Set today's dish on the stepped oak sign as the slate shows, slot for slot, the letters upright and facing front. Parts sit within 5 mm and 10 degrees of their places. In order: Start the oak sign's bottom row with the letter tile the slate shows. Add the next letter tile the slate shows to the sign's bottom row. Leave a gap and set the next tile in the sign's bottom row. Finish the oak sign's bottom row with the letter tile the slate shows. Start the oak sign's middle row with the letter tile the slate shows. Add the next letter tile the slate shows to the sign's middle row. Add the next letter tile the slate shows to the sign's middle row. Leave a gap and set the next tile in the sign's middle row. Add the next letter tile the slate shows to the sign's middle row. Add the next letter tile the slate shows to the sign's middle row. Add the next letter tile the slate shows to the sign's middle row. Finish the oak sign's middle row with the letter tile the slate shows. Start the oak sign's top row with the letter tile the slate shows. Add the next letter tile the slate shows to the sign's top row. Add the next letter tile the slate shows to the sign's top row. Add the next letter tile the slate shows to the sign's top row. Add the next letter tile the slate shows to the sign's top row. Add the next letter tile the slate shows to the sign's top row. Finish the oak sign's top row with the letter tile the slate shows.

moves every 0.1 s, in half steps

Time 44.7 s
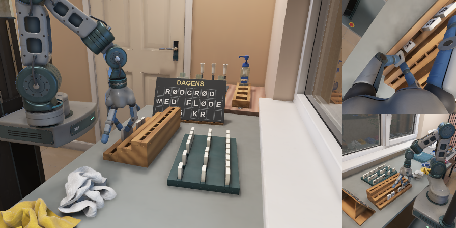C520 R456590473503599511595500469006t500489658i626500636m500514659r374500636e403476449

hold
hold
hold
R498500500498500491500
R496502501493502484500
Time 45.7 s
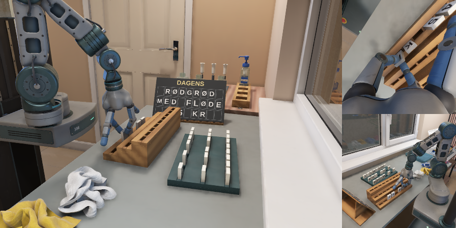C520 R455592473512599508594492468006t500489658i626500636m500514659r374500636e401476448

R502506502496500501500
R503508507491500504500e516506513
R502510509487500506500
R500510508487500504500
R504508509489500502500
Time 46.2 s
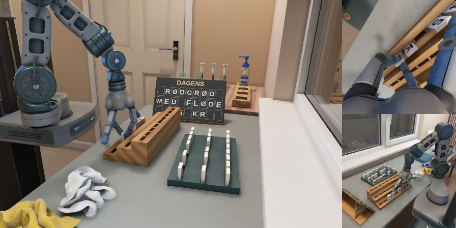C520 R456594475508600499595492469006t500489658i626500636m500514659r374500636e406477452

R501504504494500501500
hold
hold
hold
Rt500499500m500499499
R498498502t500499500m500499500
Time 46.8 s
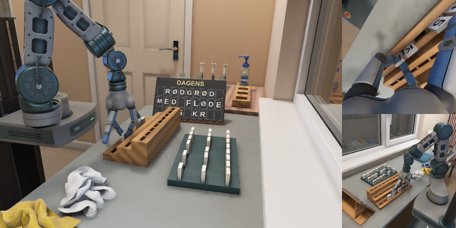C520 R456595475508600497595491469008t500488658i626500636m500515659r374500636e407477453

R498492502t500498500m500502500e487504502
R500482500t500497500m500504500e482502499
R506468499500498502500t500493500i499500501m500506499r501500501e483500493
R522460500t500495500m500504499
R543460498502498502500i498500502m500501499r502500502
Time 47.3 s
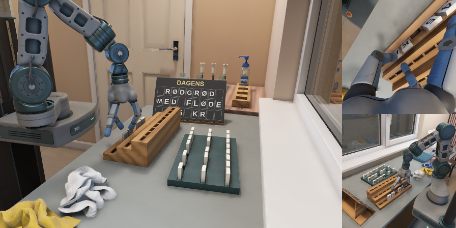C520 R459587475507600497595492470019t500482658i626500636m500520659r374500636e404477452

R562462494501496504500m500499499
R581470489501494504500
R594476487499494504500
R603486485500496502500
R610494486502496502500
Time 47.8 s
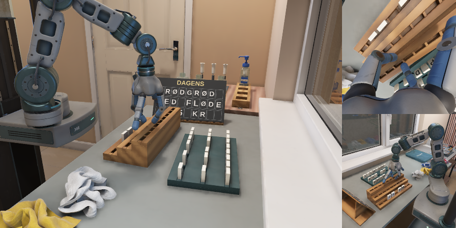C520 R482581472503600498597496475019t500482658i624500638m500519658r375500638e418480454

R613504485502496502500
R611512485500494502500
R600524487500494502500
R590532489502496502500
R577534492
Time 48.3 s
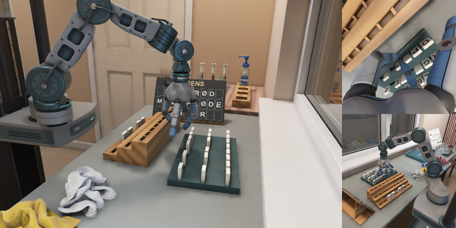C520 R509586469499600500598501479019t500482658i624500638m500519658r376500638e444489458

R560534493500498500500
R539526497
R521516498
R508506500
hold
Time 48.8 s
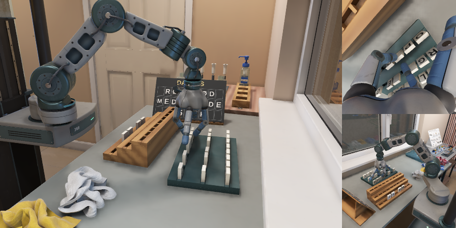C520 R517591468499600500598501480019t500482658i624500638m500519658r376500638e453494459

hold
hold
Rt500498500i502500498m500501500r508500507
Rr512500510
Rr512500510
Rr510500507
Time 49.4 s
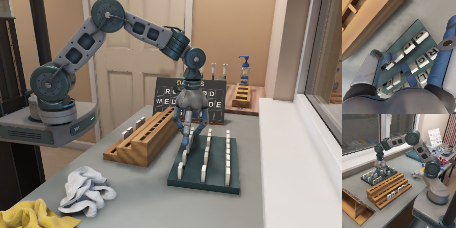C520 R517591468499600500598500480021t500480658i626500636m500520658r385500646e453494459

hold
Rr503500502
Rr505500503
Rr505500503
Rr504500502
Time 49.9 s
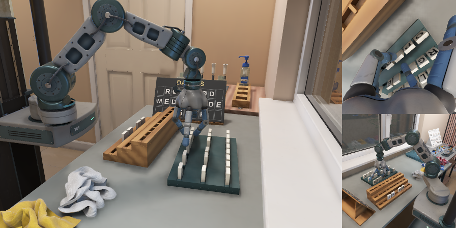C520 R517591468499600500598500480021t500480658i626500636m500520658r394500652e453494459

Rr503500501
Rr503500501
Rr504500502
Rr505500502
Rr505500502
hold
Rr504500501
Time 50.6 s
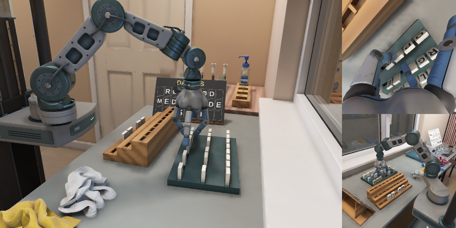C520 R517591468499600500598500480021t500480658i626500636m500520658r402500655e453494459

Rr504500501
Rr504500501
Rr505500501
Rr505500501
Rr505500501
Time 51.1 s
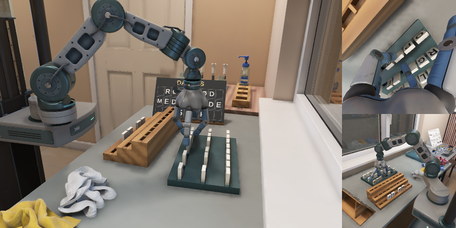C520 R517591468499600500598500480021t500480658i626500636m500520658r410500657e453494459

Rr505500501
Rr505500501
R500508500500498500500
R500520500500498498500r502500500
R500524500
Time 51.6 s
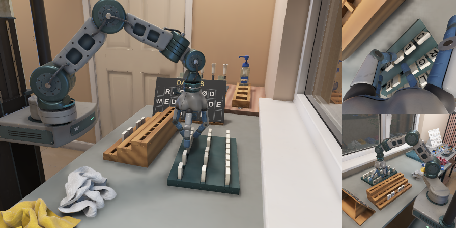C520 R517593468500600500598500481021t500480658i626500636m500520658r415500658e453495459

R500522500
R498514500
R500506500
hold
R500500500
Rt500507500m500494500
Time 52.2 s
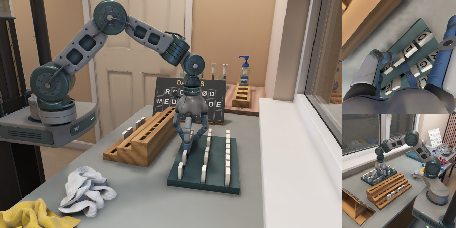C520 R517596468500600500598500481021t500480658i626500636m500520658r415500657e454496459

Rt500509499
Rm500494500
Rt500503500m500495500
Rt500502500m500495499
Rt500503500m500493498
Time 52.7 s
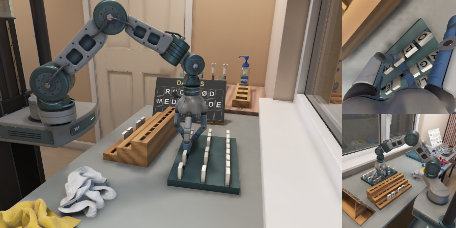C520 R517596468500600500598500481008t500487658i626500636m500514659r415500657e454496459

Rt500504499m500491497
Rt500505498m500490496
Rt500506496m500489494
Rt500507495m500491495
hold
hold
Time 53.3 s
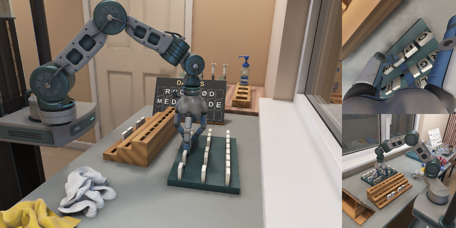C520 R517596468500600500598500481006t500488657i626500636m500512658r415500657e454496459

hold
R500490500
R500480500
R500472500
R498464500500498500500
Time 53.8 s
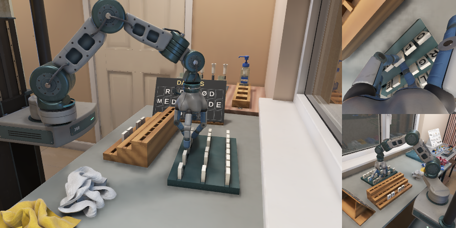C520 R517592468500600500598500481006t500488657i626500636m500513658r415500657e453494459

R492448500502484500500
R483436505502466500500
R475436514502450500500
R471444525502438498500e460482496
R469454535502430498500
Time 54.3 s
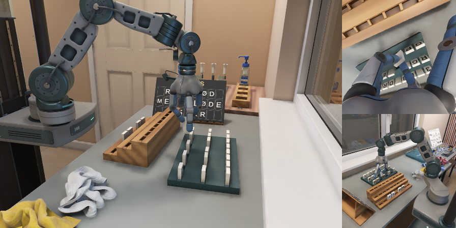C520 R512577471501600502599499516006t500488657i626500636m500513658r415500657e444489458

R465460542502424498500
R463470554502420498500
R460476560500418498500
R459482564501418496500
R463488568503418496500
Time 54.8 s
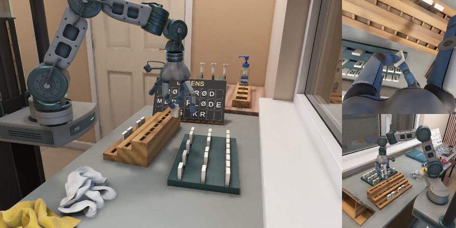C520 R502569485502600504562496578006t500488657i626500636m500513658r415500657e435484460

R462494570503418496500
R462500570503418494500
R464504572503418494500
R468508571501418494500
R472514570501420494500
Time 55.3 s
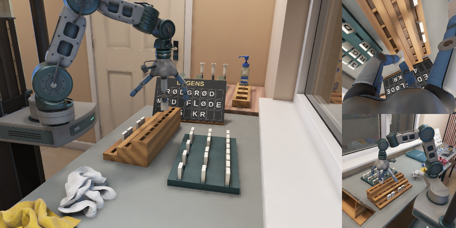C520 R492570504502600507490493599006t500488657i626500636m500513659r415500657e431482465

R475518567502420492500
R480522563502418492500
R485526558502420492500
R493528549502424492500
R496530542502430492500e510518522
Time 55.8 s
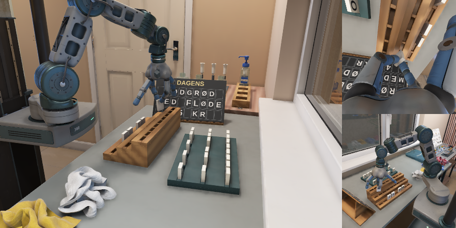C520 R487576521503599510425495566006t500488657i626500636m500513659r415500657e434484472

R500528535502440492500
R503526525502452492500
R505518517501468494500
R502512509500482498500
R502504502500492500500
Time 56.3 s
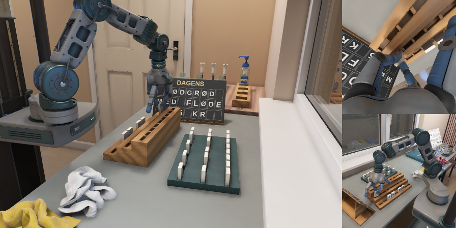C520 R488582527503599512405499532006t500488657i626500636m500513659r415500657e436487476

hold
hold
hold
R498504500
R498510500
R496508497
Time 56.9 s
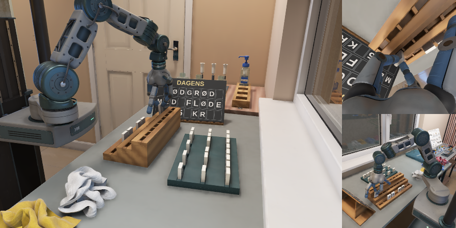C520 R487583527503599512405499531006t500488657i626500636m500513659r415500657e437487476

R497504495
R498502498498500500500
R502504502496500501500
R503508507491500504500
R504512509487500506500
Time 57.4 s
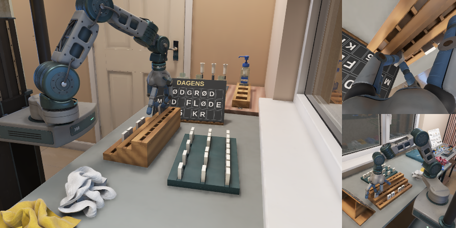C520 R487584527502600509405499531006t500488657i626500636m500513659r415500657e438488478

R502512511487500504500
R500508508487500504500
hold
hold
hold
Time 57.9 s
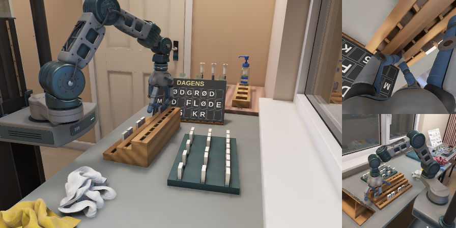C520 R488586528499600500405499531006t500488657i626500636m500513659r415500657e441490483

R500500500t500494501m500506500
Rt500491501
Rt500488502m500506500
Rt500496501m500504500
Rt500503500
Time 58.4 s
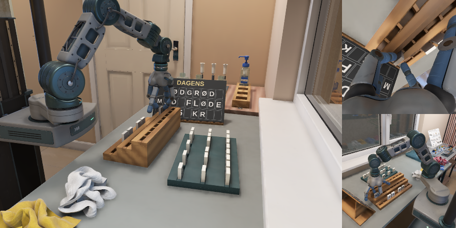C520 R488586528499600500405499531021t500479658i626500636m500519659r415500657e441490483

Rt500508499m500500499
hold
Rt500502500
hold
Rt500498500m500501500
